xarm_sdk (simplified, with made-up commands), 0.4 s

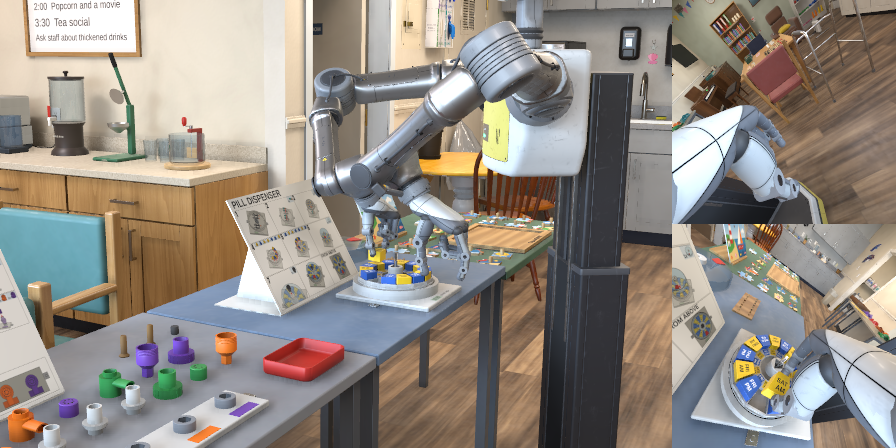R 379 -100 130, 0 0 -100, -73 -68 0, 17, tips 15 27 134, 16 71 135, 7 48 68, -11 47 60. L 326 401 202, -1 0 -100, 87 -50 0, 35, tips 13 -15 134, 16 -86 135, 7 -47 80, -11 -43 71. Base. Camera 659 1919 600, -8 -98 -20, -100 8 0
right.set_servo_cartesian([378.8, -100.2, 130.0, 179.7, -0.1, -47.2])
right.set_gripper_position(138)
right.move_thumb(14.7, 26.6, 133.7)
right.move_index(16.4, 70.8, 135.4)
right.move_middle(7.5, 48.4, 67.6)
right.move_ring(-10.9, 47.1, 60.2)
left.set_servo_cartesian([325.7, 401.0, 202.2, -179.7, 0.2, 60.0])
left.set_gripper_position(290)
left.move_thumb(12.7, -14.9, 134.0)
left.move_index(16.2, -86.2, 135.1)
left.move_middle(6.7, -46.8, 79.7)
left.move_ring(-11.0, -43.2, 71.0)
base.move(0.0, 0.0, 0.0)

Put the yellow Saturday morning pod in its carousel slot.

right.set_servo_cartesian([381.4, -97.8, 98.4, 180.3, -0.1, -46.3])
right.set_gripper_position(15)
right.move_thumb(14.7, 36.7, 131.8)
right.move_index(17.5, 59.7, 132.4)
right.move_middle(7.4, 48.4, 68.0)
right.move_ring(-10.9, 46.5, 60.1)
left.set_servo_cartesian([325.8, 399.0, 203.3, -179.7, 0.1, 60.0])
left.move_thumb(13.0, -15.0, 134.0)
left.move_index(16.2, -86.4, 135.1)
left.move_middle(6.7, -47.6, 79.1)
left.move_ring(-11.0, -43.1, 71.0)
